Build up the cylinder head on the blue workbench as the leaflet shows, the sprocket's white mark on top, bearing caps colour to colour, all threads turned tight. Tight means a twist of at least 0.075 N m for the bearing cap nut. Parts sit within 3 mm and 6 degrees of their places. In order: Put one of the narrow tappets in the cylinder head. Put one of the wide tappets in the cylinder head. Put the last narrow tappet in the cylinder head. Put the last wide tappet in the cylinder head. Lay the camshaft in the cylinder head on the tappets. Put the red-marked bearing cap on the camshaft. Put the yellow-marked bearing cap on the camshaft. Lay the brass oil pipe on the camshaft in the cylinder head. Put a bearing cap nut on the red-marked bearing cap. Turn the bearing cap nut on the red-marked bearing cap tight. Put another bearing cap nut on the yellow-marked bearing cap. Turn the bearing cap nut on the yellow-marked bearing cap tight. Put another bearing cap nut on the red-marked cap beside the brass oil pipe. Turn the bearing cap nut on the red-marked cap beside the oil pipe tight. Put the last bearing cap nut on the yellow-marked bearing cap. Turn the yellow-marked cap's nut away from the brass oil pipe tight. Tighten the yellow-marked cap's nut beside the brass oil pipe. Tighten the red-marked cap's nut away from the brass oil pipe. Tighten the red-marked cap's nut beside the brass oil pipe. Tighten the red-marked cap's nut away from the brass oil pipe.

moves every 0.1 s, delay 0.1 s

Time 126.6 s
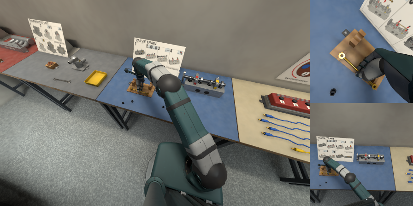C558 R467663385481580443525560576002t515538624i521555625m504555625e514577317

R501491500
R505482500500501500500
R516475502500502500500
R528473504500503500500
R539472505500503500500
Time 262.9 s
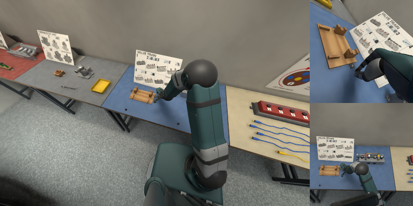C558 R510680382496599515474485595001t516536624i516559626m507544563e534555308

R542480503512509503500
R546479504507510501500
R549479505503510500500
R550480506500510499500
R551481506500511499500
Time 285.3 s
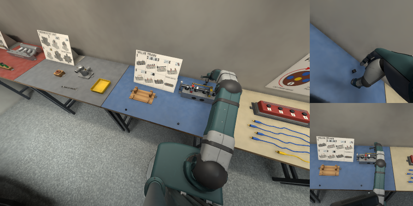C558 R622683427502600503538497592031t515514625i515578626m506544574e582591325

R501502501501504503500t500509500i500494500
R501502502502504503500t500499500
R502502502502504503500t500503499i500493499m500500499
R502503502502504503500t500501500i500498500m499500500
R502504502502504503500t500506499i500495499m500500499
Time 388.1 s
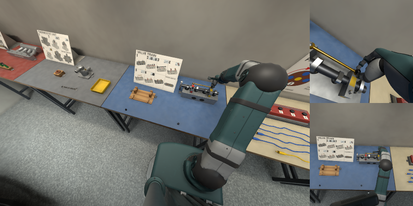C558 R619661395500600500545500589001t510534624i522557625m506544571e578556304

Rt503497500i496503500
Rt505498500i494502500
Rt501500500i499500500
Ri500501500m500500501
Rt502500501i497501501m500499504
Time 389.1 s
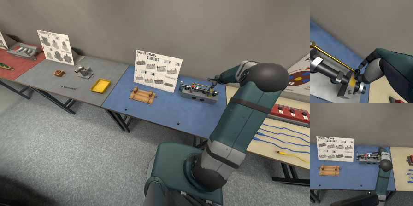C558 R619660395504600504542495590010t515529624i516564625m506543574e577555304

R498500500500493494500
R499501501498494495500
R499501501498493495500
R499501500498493495500
R499501500498494495500
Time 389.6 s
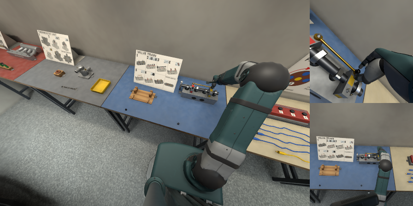C558 R619660395515599504530491595011t515529624i515565626m506543575e576554303

R499501500
R499500500500499499500
hold
hold
Rt500505500i500494500
hold
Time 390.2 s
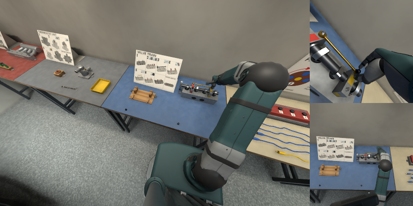C558 R619661395518598504525491596011t515529624i515565626m506543575e576554303

Rt500505500i500494500
Rt500505500i501494500
Ri500499500
Rt501504499i501494498
Rt501511496i502487495m500500497
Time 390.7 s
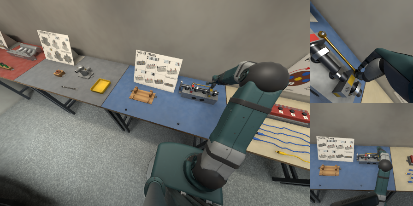C558 R619661395518598504525491596002t515534625i516560626m506543575e576554303

Rt502517493i503480492
Rt502519493i503480492m500500497
Ri504480492m500500497
Rm500500497
Rm500500497
Rt503519493m500500497
R500500500500501501500
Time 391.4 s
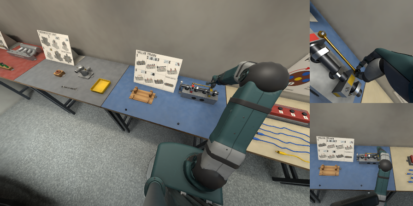C558 R619661395518598504525491596000t515535624i521557626m506544569e576554303

R501500500501505504500t504519493m500500497
R502501500502509507500
R502501499503511509500t504517494i497483493m500500497
R502500499504511509500t505514495i497486494m500501498
R502500499504511508500t505515495i498485494m500501498
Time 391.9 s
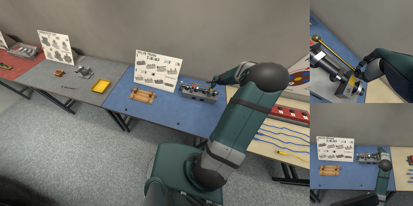C558 R619661395510599505537492593000t514535624i520557626m506544565e577554303

R503500499504511508500t507517494i501484493
R503501498505512508500t507519493i502482493
R503501498505512508500t508520493
R504500497505512508500t504519493i503482493
R504500496506512508500t498514495
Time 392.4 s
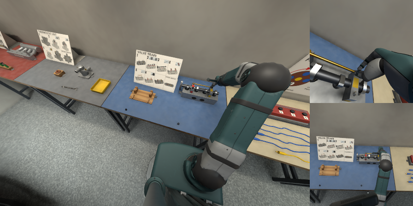C558 R619661395497599513556491583000t521539623i516556625m506545563e577554303

R503501495506511508500t494509496i503482492
R501501493506510507500i503484493
R501500494504506504500i501484493
Rt492505498
hold
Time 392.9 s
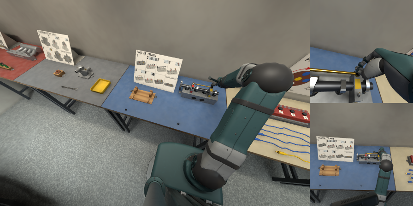C558 R619661395488596525570491570000t524549620i522552625m506545563e578554302

Rt494506498
hold
R501498496i499484493
R501495496
R501492495t494506497
R501490494
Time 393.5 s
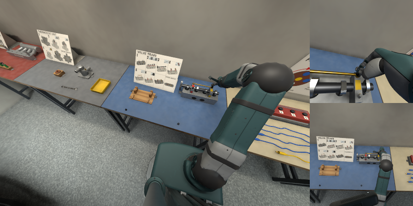C558 R619660395488596525571491570000t522549620i517551625m506545563e578553301

R500494496
Rt495508497i503484493
hold
hold
Rt494509496i503483492
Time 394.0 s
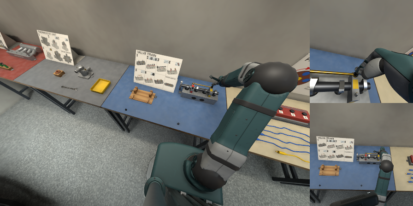C558 R619657394488596524571491570000t524547621i517551625m506545563e577552300

hold
R500500500499499499500t495507497i503485493
R499500501497496497500t494498500i500495497m500499504
R499499502496493495500t492485502i497509500m500500507
R498500502495492494500t491479503i496516502m500499510
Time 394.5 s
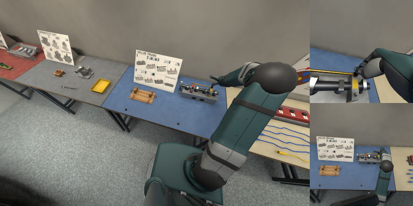C558 R619657395489597522569491572000t525547621i518552625m506544564e577552301

R499500501495492494500m500500508
R499499501495492494500t497491501m500499504
R499499501495492494500t498497500m500500501
R499500501496492494500t499500500
R499500501496492494500
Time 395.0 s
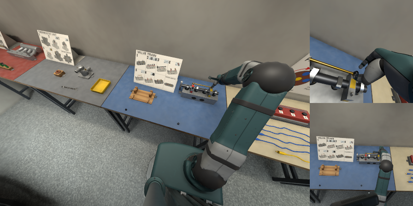C558 R619657395497599513556491583013t516527624i514567627m507543574e576553301

R499500501496492494500
R499500501497492494500
R499500500497492494500
R498500500497491493500
R498500500497491493500
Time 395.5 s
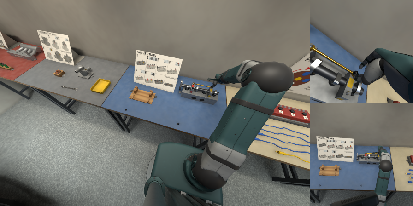C558 R619657395506600507542491591013t516527624i514567627m507544574e576553302

R499500500498492493500
R499500500498492494500t499501501
R499500500498493495500
R499500501499496497500
hold
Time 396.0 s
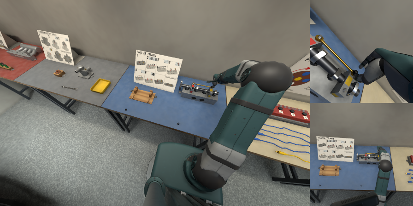C558 R619657395517598504527492596013t515528625i514567627m507544574e575553302

hold
R500505499
R500510499
R501509499
R501505500
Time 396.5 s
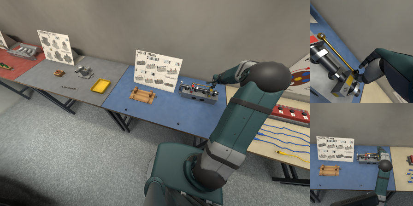C558 R619659395518598504525491596012t515528625i514567627m507544574e576553303

R500502500
hold
hold
hold
Rt500506500i501491500
hold
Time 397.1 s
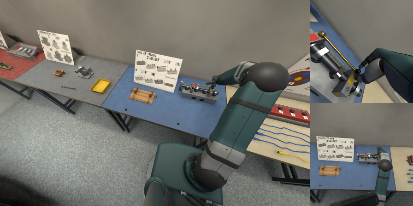C558 R619661395518598504525491596012t515528625i514567627m507544574e576554303

Rt500506499i501489499
Rt500506500i501491499
Rt500502500i501494499
Rt501508497i502487496m500500499
Rt501516494i503481493m500500497
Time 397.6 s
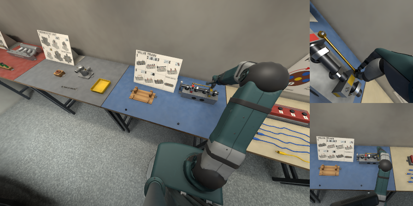C558 R619661395518598504525491596002t515534625i516558627m507544574e576554303

Rt502521492i504477490
Rm500500497
Rt503521492m500500497
Rm500500497
Ri502477490m500500497
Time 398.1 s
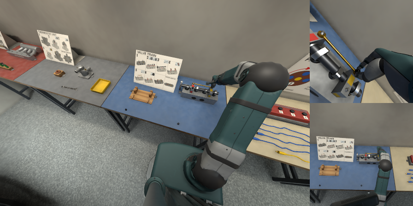C558 R619661395518598504526491596000t515535624i518557627m507544570e576554303

hold
R500500499501502502500t503519493m500500497
R501500499502507505500
R502500499503510508500m500500497
R502500498503511509500
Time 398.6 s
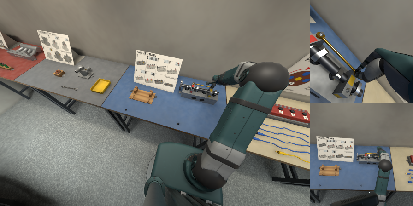C558 R619661395515599505530491595000t514535624i516557626m507544566e576554303

R502500498503511509500
R502500498504512509500t506519493m500501499
R502500498505512509500
R502500497505512508500
R503500497505511508500
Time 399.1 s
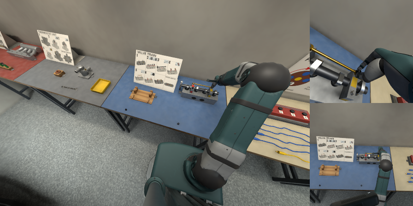C558 R619661395501599510550491586001t512535624i516557626m507545563e577554303

R503500497505511508500
R502501497506512508500t509519493i504478491
R502501497507512508500
R502500497506509506500
Rt511519493
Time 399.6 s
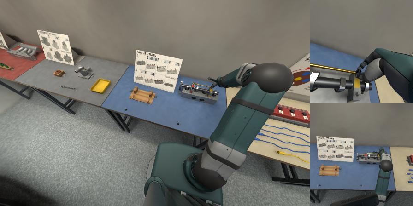C558 R619661395490597522568491573001t511535624i517557627m507545563e577554302

hold
hold
Rt505510497i501488496
Rt493498500i500501500
Rt492495500i500504500
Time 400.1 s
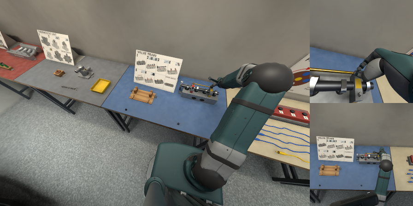C558 R619661395488596525570491570000t521537623i517555626m507545563e578554302

R502500497t492494500i500505500
Rt496489500i499512499m500499503
Rt500490500i498511498m500499506
R499500500t502496501i498507499m500500506
Ri499501500m500500506
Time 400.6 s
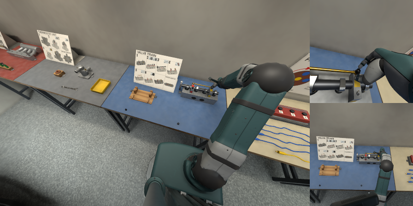C558 R619661394488596525571491570015t512525624i516567626m507544566e578554302

R500494501t502502500i500498500m500500505
R500483500m500500502
R493477502502499499500t501501500m499500502
R480478507507496497500
R469484511511494494500m500500502
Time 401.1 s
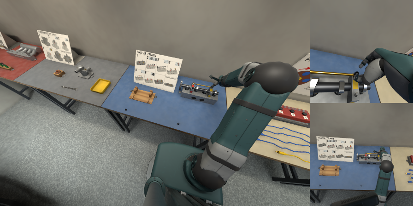C558 R618655395489596526570489571015t515526624i516568625m507544572e576551300

R463491512514493493500m500500501
R458496513512492494500
R451498515507490496500
R447499515502489498500
R445501514500489498500
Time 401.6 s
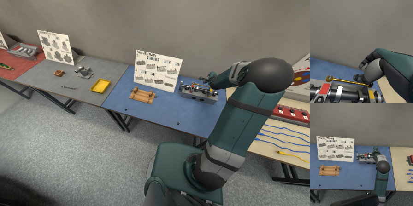C558 R599650402493590542558469576014t515526625i516568625m506544574e568548299

R445502512500489498500
R444503510500488498500
R444503508499488498500
R444504506499488498500
R443505504500488498500
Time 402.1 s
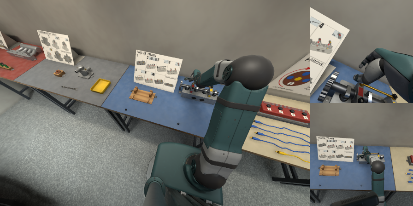C558 R571651407488591540539467586014t515526625i516568625m506544574e559548302

R443505501500488497500
R443505499500488497500
R444506498500488497500
R444507496500487497500
R444507494500487497500
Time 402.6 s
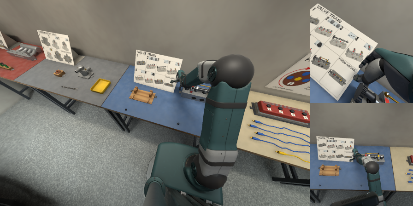C558 R542654408485592536518466592014t515526625i516568625m506544574e549549304

R444507491500487497500
R445507489500488497500
R445508487500487497500
R446508485501487497500
R446509483501487497500
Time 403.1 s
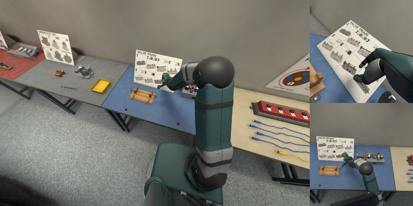C558 R514658403484593533494466594014t515526625i516568625m506544574e539551305

R447509482501488497500
R448509480501488497500
R449509478501488497500
R449511476501488497500
R450512474501488498500
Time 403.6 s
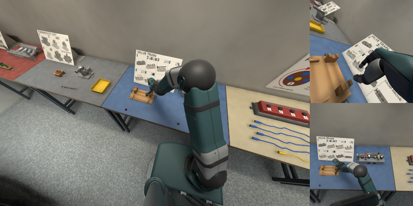C558 R487663393482593531471465589014t515526625i516568625m506544574e528553304

R452512472501488498500
R453511471501488498500
R455513469501489498500
R456514468501489499500
R458514468498489497500
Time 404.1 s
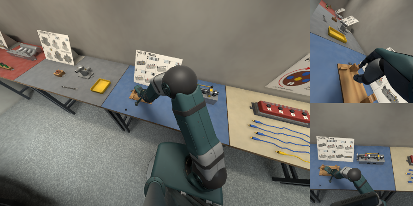C558 R463669379480594529451465580014t515526625i516568625m506544574e517556302

R462514470493490494500
R467513473490492491500
R472513477488493490500
R477513481489494490500
R480514482491495492500
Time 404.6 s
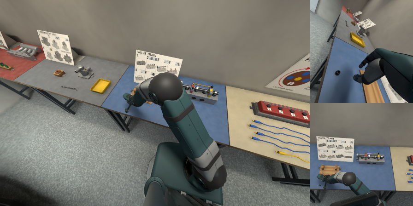C558 R445677364488598514435482574014t515526625i516568625m506544574e507560299

R484515485493496494500
R490516491
R495513496499499499500
R499507498
hold
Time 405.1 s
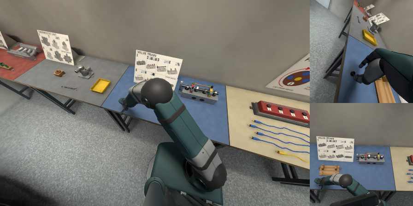C558 R438685357497600504429495571014t515526625i516568625m506544574e502565299

hold
hold
R499505501499501500500
R499510502
R499513502
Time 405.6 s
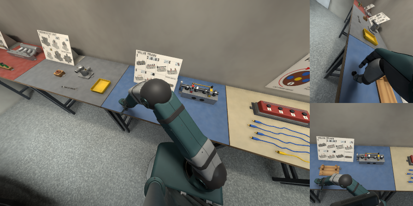C558 R438687358497600503430496571014t515526625i516568625m506544574e501566299

R500513501
R500511500
R500507500
R500504500
hold
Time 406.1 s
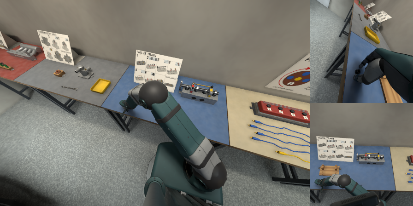C558 R438692358497600503430496571015t515526625i516568625m506544574e499570301

hold
R501503500
R502503500
hold
R501503500
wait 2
Rt500504500i500496500
hold
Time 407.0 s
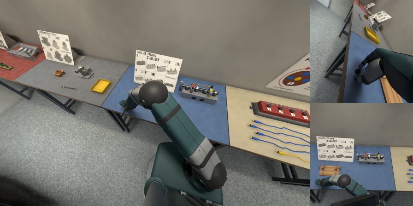C558 R438692358497600503430496571014t515527624i516568625m506544574e499570301

Rt500505500i500496500
Rt500505500i500496500
Rt500506500i500496500
Rt500507499i500496500
Rt500508499i500495500
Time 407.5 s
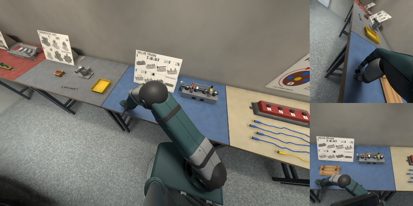C558 R438692358497600503430496571008t515529625i516562625m506544574e499570302

Rt500508499i500495500
Ri500495500
Rt500504499i500498499
Rt500508497i501494497m500500498
Rt501512496i502491496m500500497
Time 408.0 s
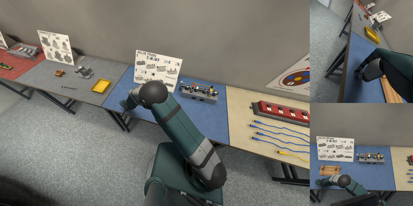C558 R438692358497600503430496571003t515533625i516558626m506544574e499570301

Rm500500497
Rm500500497
Rm500500497
Rm500500497
Rm500500497
R500502501
R500499501m500500497
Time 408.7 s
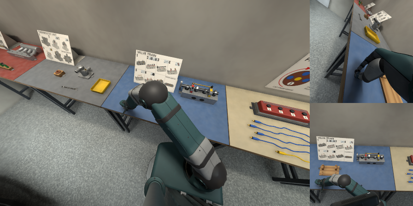C558 R438692358497600503430496571002t515534624i517557625m506544568e499570302

R500496501
R501492500m500500497
R501492499
R500495500
Ri501491497m500501498
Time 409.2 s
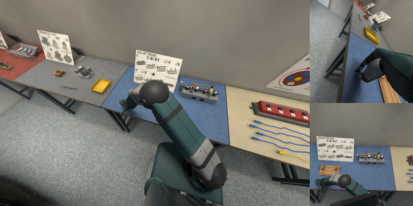C558 R438690358497600503430496571001t515534624i517557625m506544564e500568301

hold
hold
R504490501501501501500
R510482502502502502500
R521479505506503505500
